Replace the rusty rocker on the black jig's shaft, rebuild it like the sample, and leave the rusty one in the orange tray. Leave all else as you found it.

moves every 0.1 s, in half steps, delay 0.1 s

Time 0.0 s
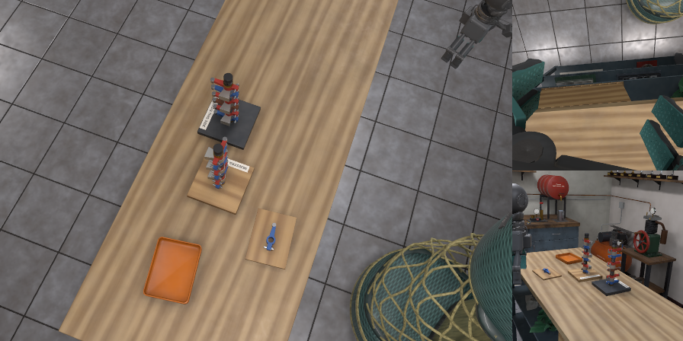C568 R655767454500600500433500426112e773686458

hold
B500500505
B500500517
R498500499 B500500534
R494500499 B500500548
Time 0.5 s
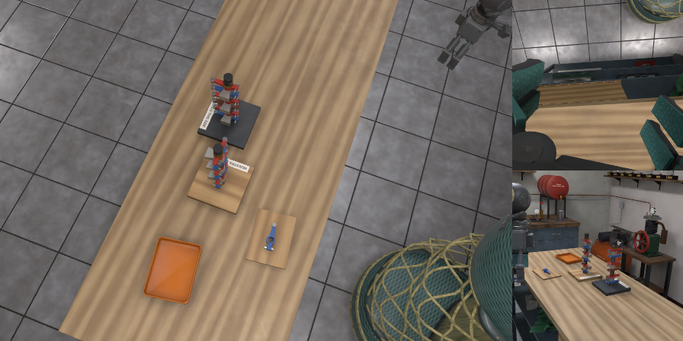C568 R650767452500600500436500423112e769686460

B500500559
R495498496 B500500565
B500500566
B500500563
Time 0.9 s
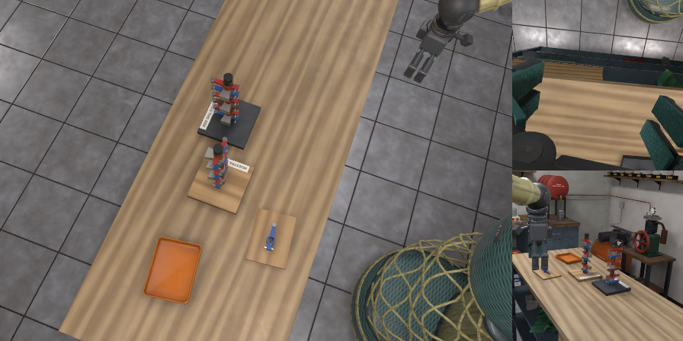C568 R621767440500600500451500413112e740685470

B500500556
B500500544
R502500501 B500500528
R504500502 B500500512
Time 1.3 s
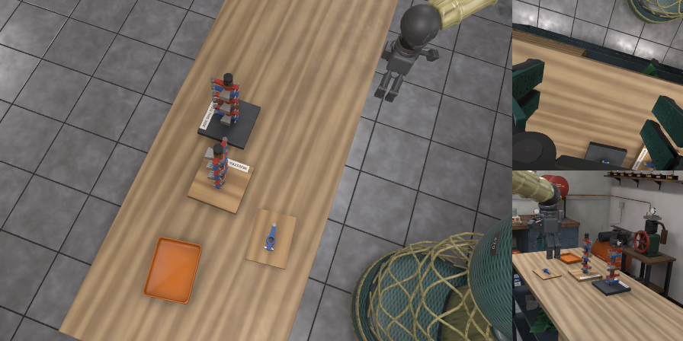C568 R599767426501600500465500406112e709685474

R506498501
R504498500
hold
hold
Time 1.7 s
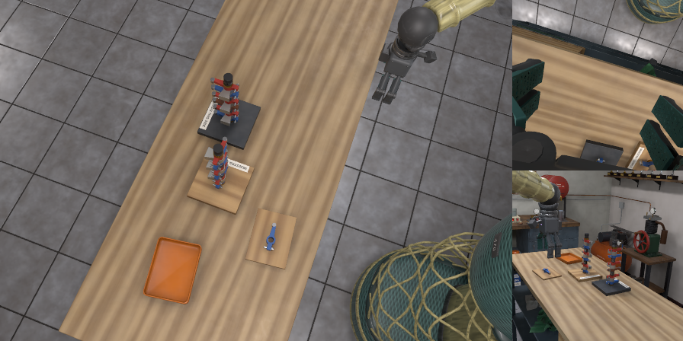C568 R599767426500600500466500406112e706686474

hold
hold
hold
hold
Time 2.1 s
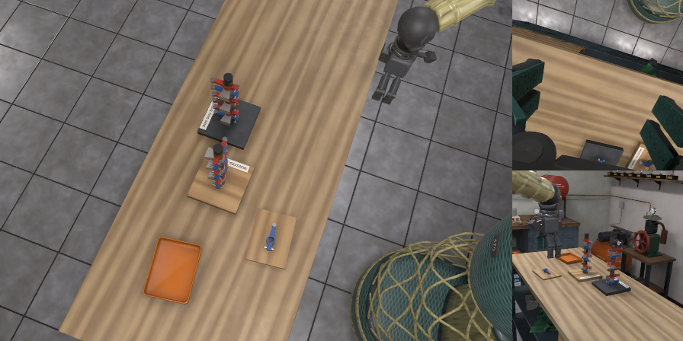C568 R599767426500600500466500406112e706686474

hold
Re503508499
R501498498e504512497
Re504514497
Re504514497
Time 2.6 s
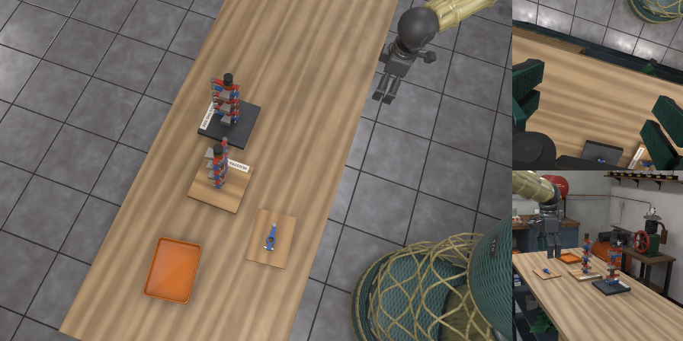C568 R599767426500600500466500406112e707687474

Re504516497
R498498499e504518495
Re504520495
Re504522495
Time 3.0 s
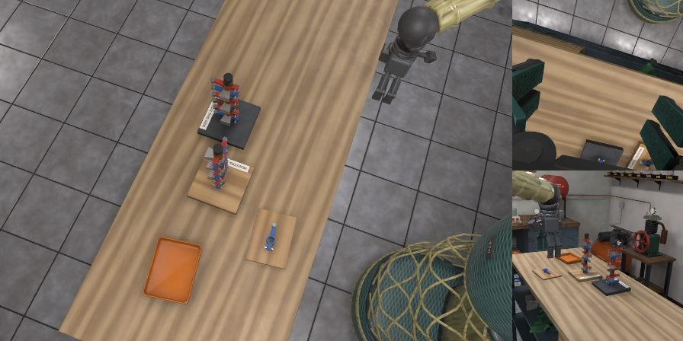C568 R599767426500600500466500406112e708691473

Re504524495
Re505526494
Re505526494
Re505526494
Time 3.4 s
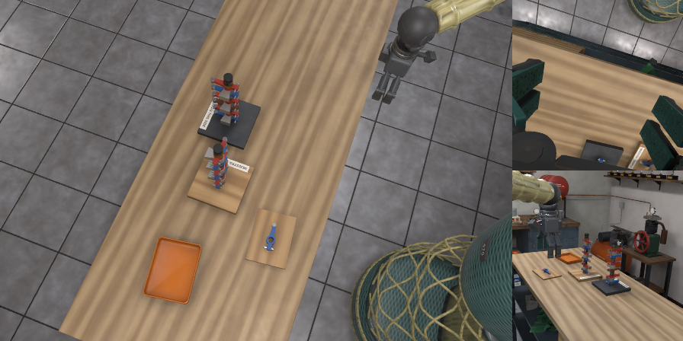C568 R599767426500600500466500406112e709696472

Re505528494
Re505530494
Re504528493
Re504526493
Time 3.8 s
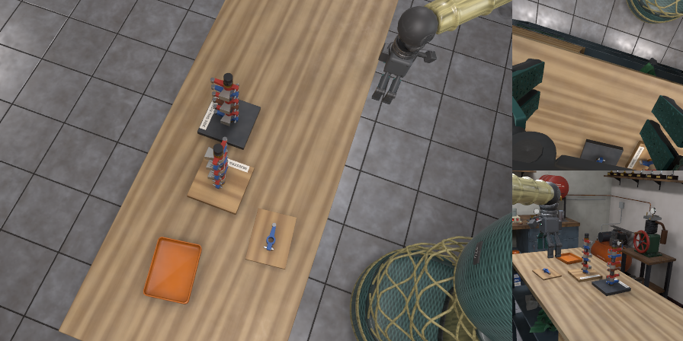C568 R599767426500600500466500406112e710703471

Re504526493
Re504526493
Re502526492
Re502526492
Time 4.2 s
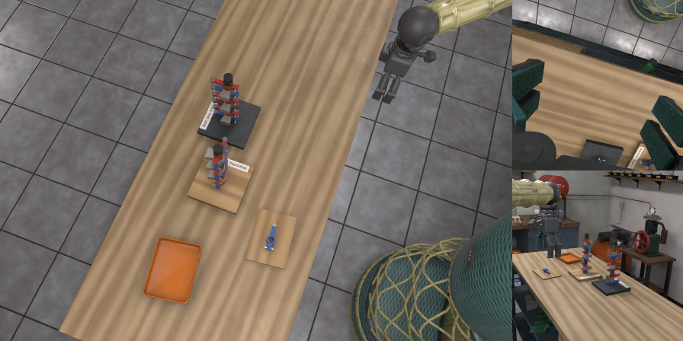C568 R599767426500600500466500406112e711709469

Re502526492
Re502526492
Re502526492
R500500500e502526492
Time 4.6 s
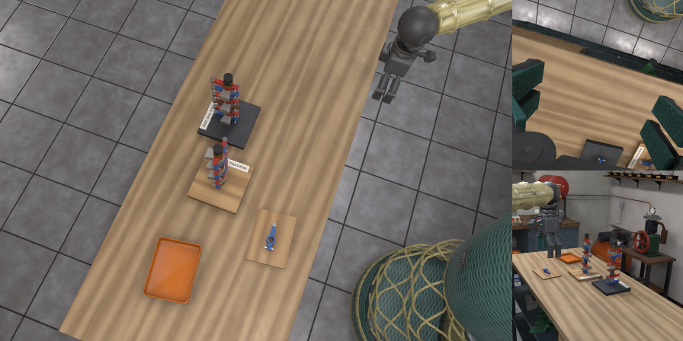C568 R599767426500600500466500406112e712715468

Re500526491
Re500526491
Re500526491
Re499524493
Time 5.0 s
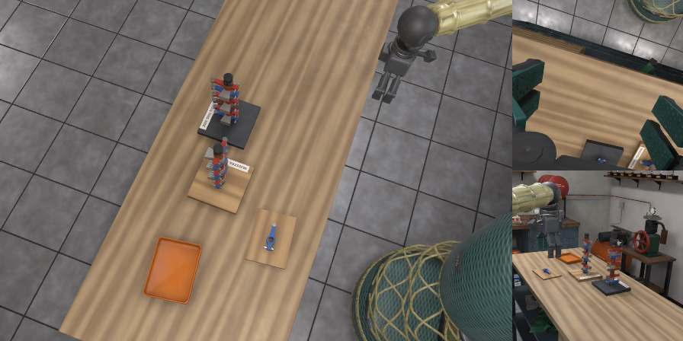C568 R599767426500600500466500406112e712720466

Re499520493
Re500514496
Re500512496
Re500510496
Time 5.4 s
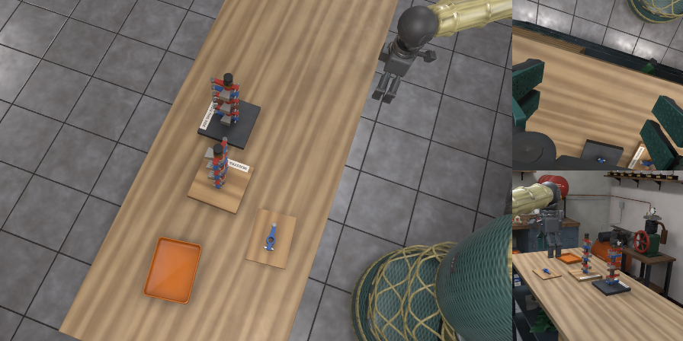C568 R599767426500600500466500406112e712725464

R501502498
Re499506497
hold
hold
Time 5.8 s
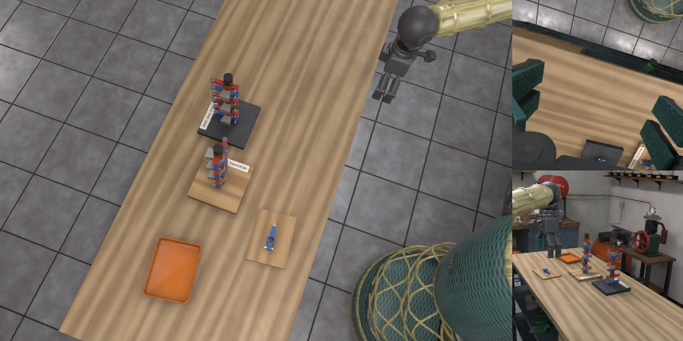C568 R599767426500600500466500406112e712727464

R498500499
hold
hold
hold
R501500498500480500500e489530517
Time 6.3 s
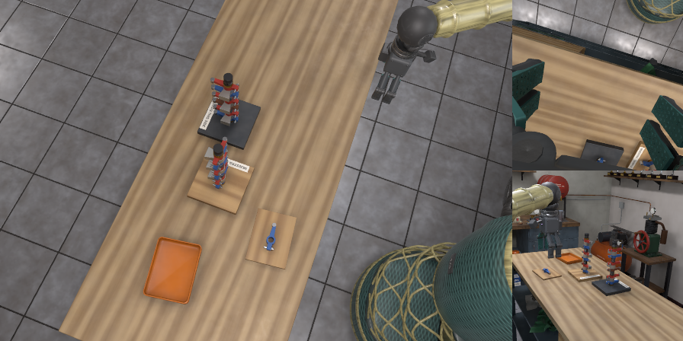C568 R599767426500600500466500406112e712727464

R501500498500456500500e483544525
R499502502500434500500
R500500500500418500500
R500498496500410500500e488524516
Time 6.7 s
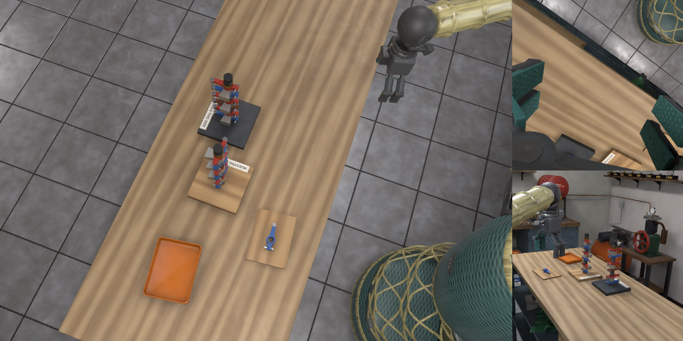C568 R599767426500600500504500400112e710733467

R499500497500410500500
R499504502500410500500
R501500498500410500500e490522511
R502498496500412500500
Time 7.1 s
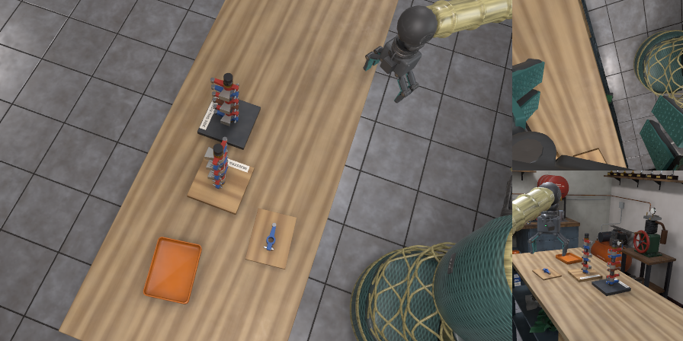C568 R599767426500600500568500426112e708738470

R498500499500412500500
R500500500500410500500
R500500500500412500500
R499500497502426501500
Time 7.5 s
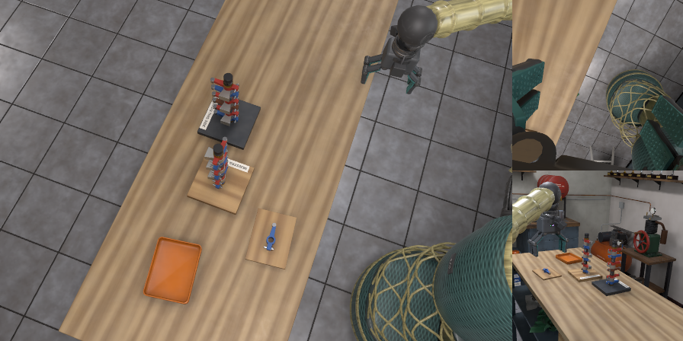C568 R599767426500600499599500486112e706742472

R495500497502442501500
R478496496511460501500
R458490495521472503500
R442488492523476507500
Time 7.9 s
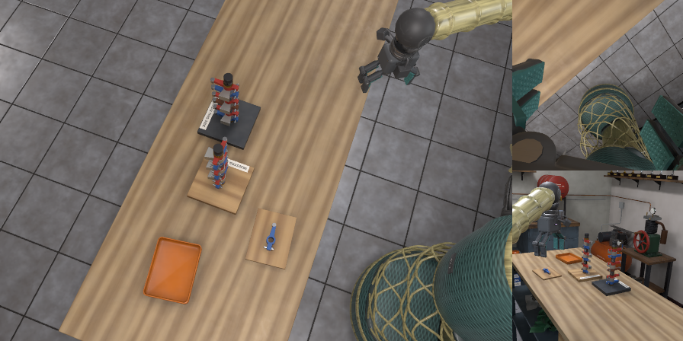C568 R595767426499600505597500526112e703742472

R435486493524476510500
R428486496526476510500e450468480
R423486494525476512500
R416484490522476513500
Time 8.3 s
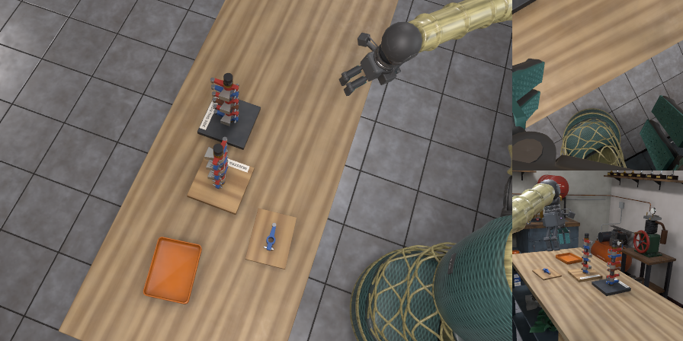C568 R581764424490597522590499544112e692733467

R413482491522476515500
R410482492523476516500e451478478
R408482493523476518500e452484481
R405484489522474519500e454486480
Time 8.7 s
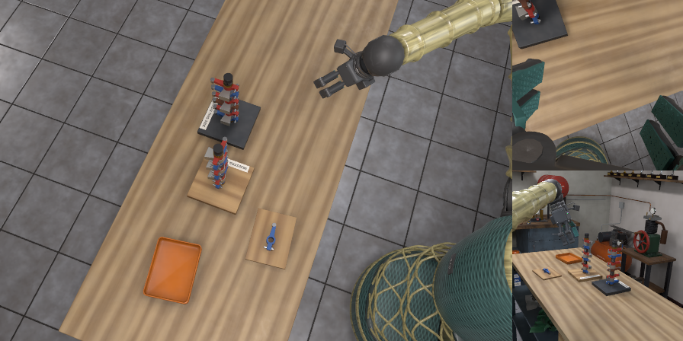C568 R561760423475590535580499560112e681727462

R405480489522474519500e458488482
R405480489519476520500e459494484
R406482492518476522500e461498488
R408484493517474524500e466504492
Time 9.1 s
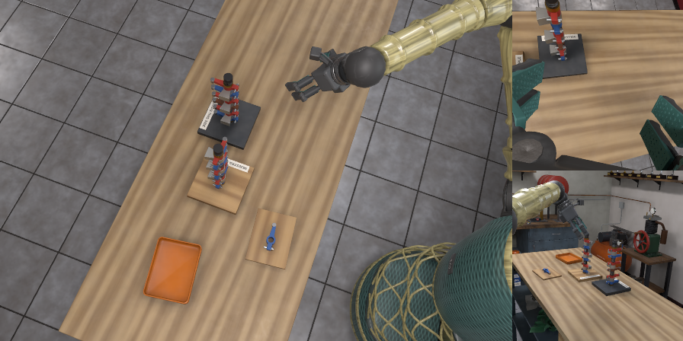C568 R540756420456580541567499574112e670724457

R410486492515474523500e471508495
R416488495515474523500e474514498
R418492495515474525500e478518505
R425496499512474526500e483524512
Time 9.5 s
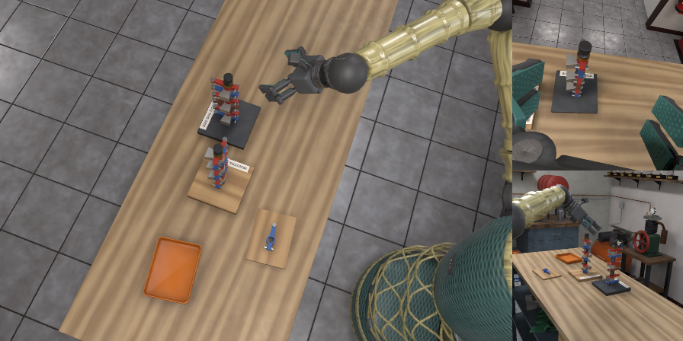C568 R521753419437567539552499586112e663725455

R432500502512476526500e486530515
R442506505509480522500
R452510508506486516500
R471508504502492510500
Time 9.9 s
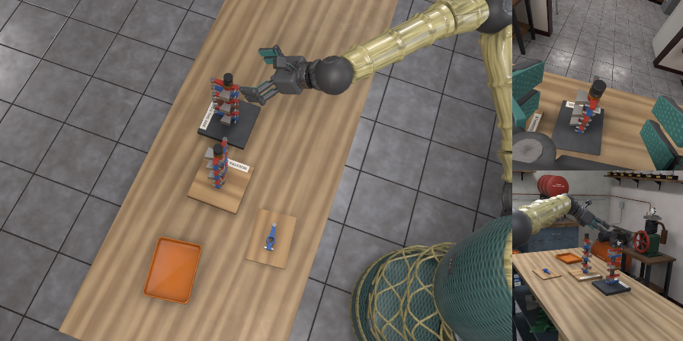C568 R506754419421553532537499593112e658730457

hold
hold
hold
hold
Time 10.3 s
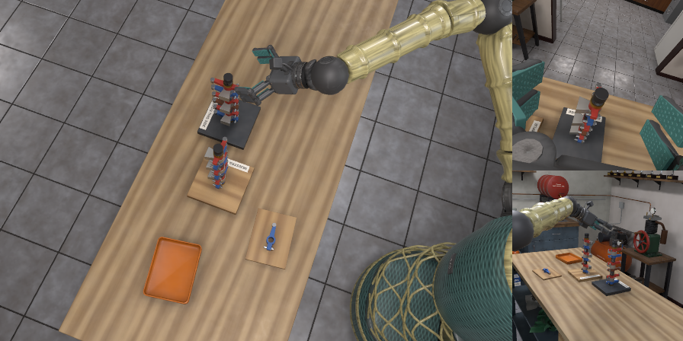C568 R504755420419550531535500594112e657732458

hold
hold
R499498497
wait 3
R490508506500500500495
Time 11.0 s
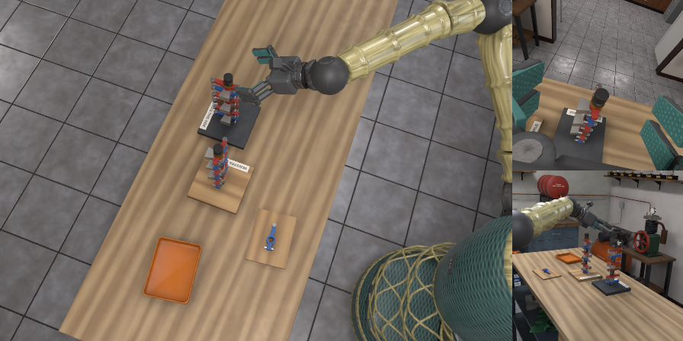C568 R504755419419550531535500594112e657732458

R480520514500500500460
R469536527500500500460e481524506
R465546536500500500460e478532509
R465546536500500500470
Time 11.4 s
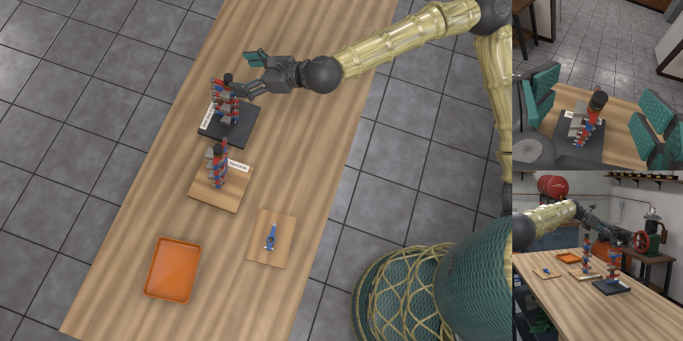C568 R500759423419550531535500594075e655734458

R467536526
R472522515
R479514507
R489508504
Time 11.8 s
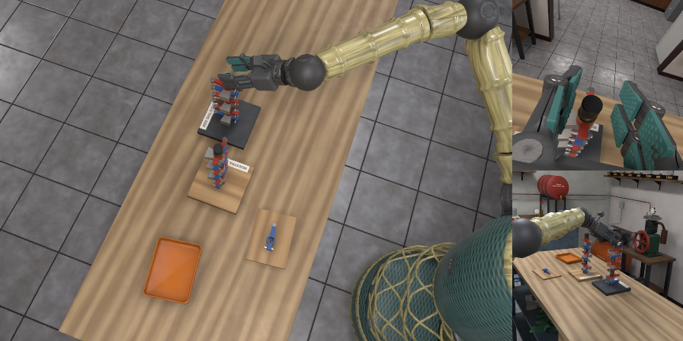C568 R492767429419550530535500594046e650738458

hold
R501498498
hold
hold
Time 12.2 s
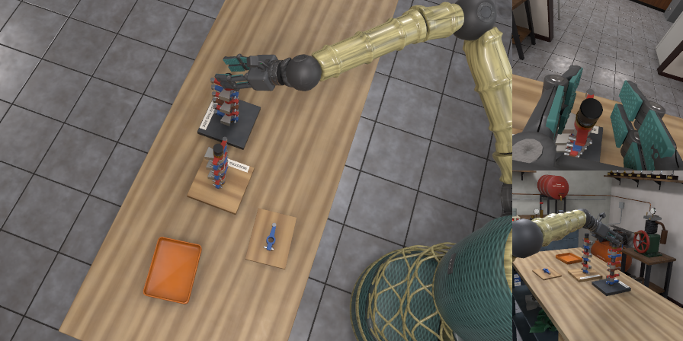C568 R491768430419550531535500594046e649738458

hold
R501498498500500500460
R501498498500500500460
R501500498500500500460
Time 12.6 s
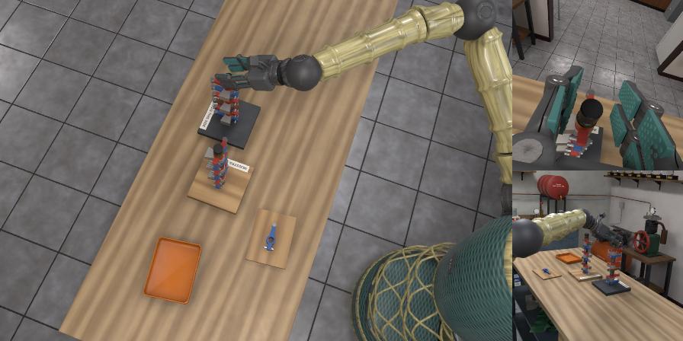C568 R491768430419550530535500594036e649738458

R500500500500500500474
hold
hold
R500496500
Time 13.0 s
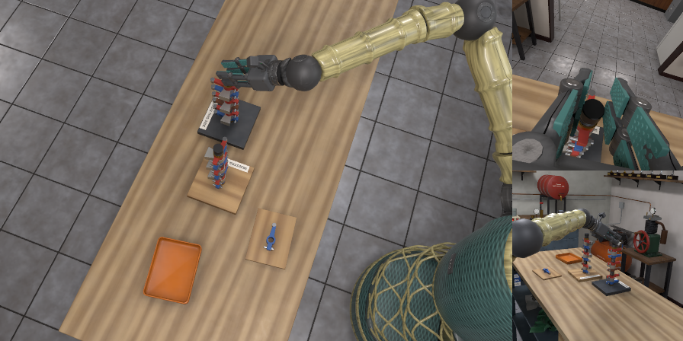C568 R491768429419550530535500594025e649738458

R500492500
R500488500
R500488500e500502500
R501484498
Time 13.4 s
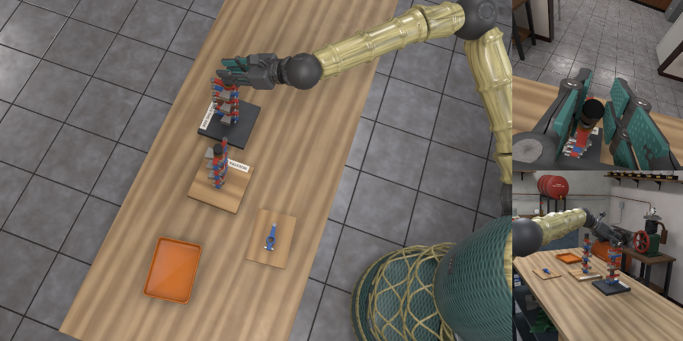C568 R491766430419550530535500594025e649738458

R501482498
R501482498
hold
hold
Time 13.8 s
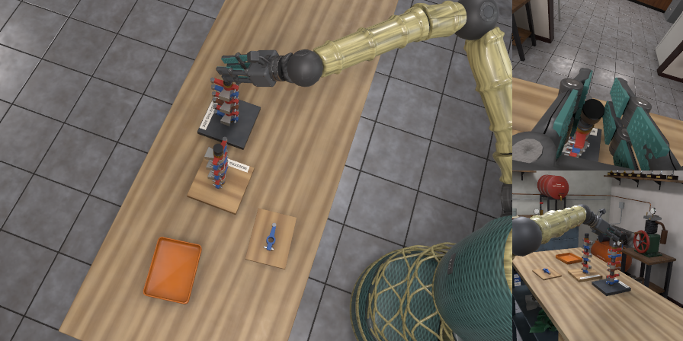C568 R491763430419550530535500594025e650737457

hold
R498486504
R498474513
R495490533e505506507
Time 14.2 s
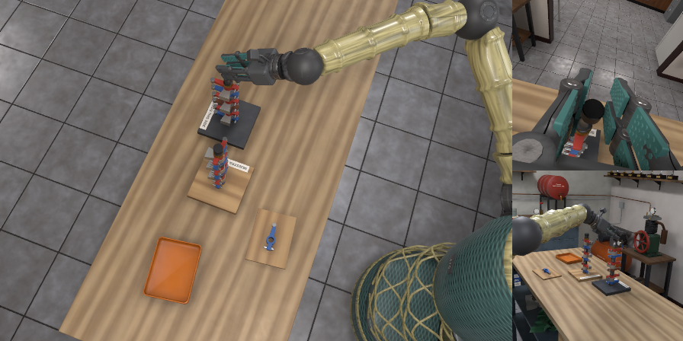C568 R491761431419550530535500594025e650737457

R492518554e506522516
R488546570e505534522
R489562573e504540524
R489572568e503540521
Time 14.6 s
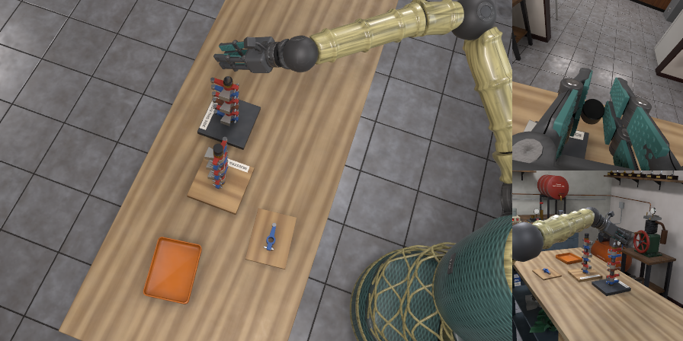C568 R489767443419551530535500594025e651740460

R487576563e497542519
R481582557e490544515
R475582550e482540509
R469586536e474540503
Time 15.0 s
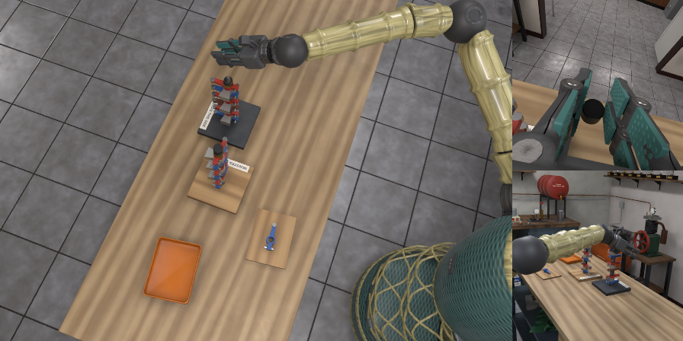C568 R485785457419550530535500594025e650750464

R465588525e465542499
R460592514e456542494
R456592503e452542490
R459592498502500501500e452544488
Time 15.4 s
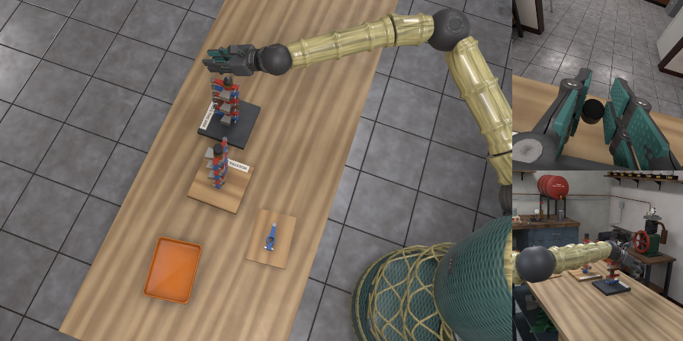C568 R476804462419550530535501594025e643759464

R463592498e457546488
R473586496e464546491
R483578498e475546497
R493558496
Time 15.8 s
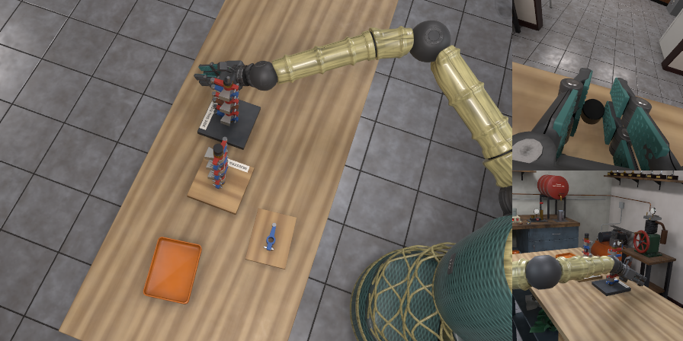C568 R469824462419550531535500594025e633769461

R499536497
R501516498
hold
hold
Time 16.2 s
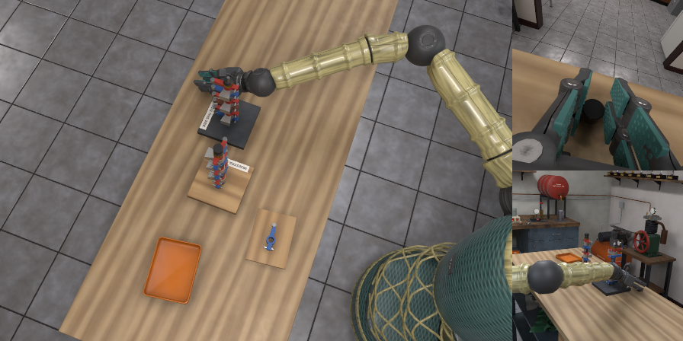C568 R468831462419550531535500594025e631774461

R500502500
R500500500500500500521
hold
hold
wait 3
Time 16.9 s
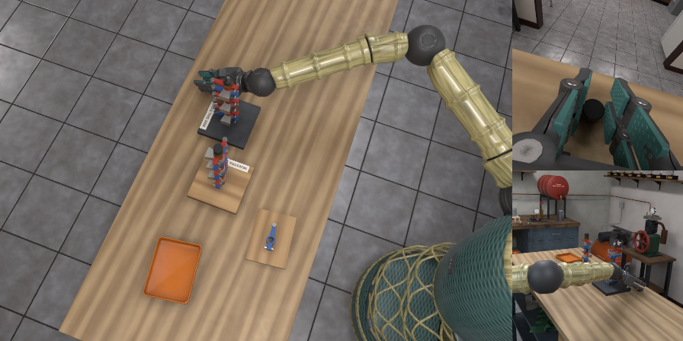C568 R468831462419550530535500594029e631773461

hold
hold
R502496496
R513484495
R528466493
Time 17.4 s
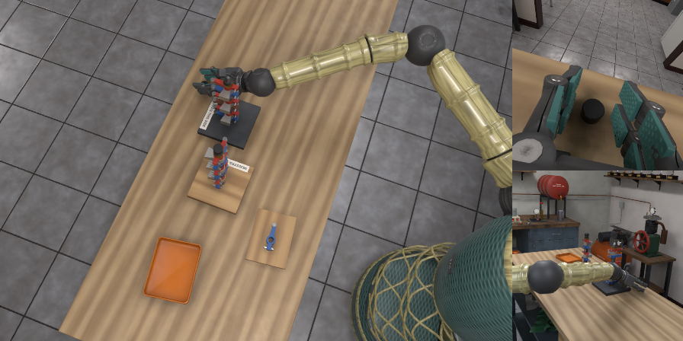C568 R468831462419550530535500594046e631773461

R548448488e548470521
R566440483e564470529
R574436481e570470530
R576434481e572468526
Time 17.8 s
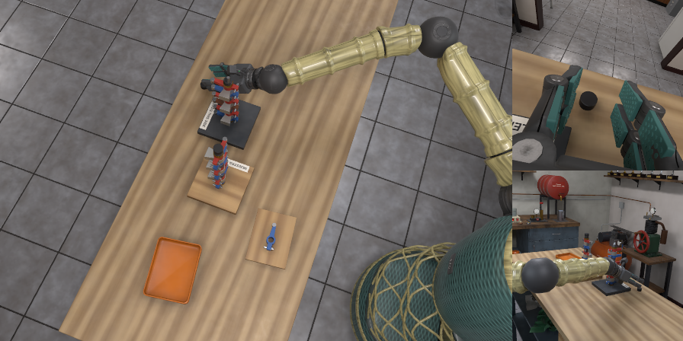C568 R478821460419549531535500594046e641768466

R575434479e569470523
R574432476e568472520
R570428472e562470515
R561426465e552468508
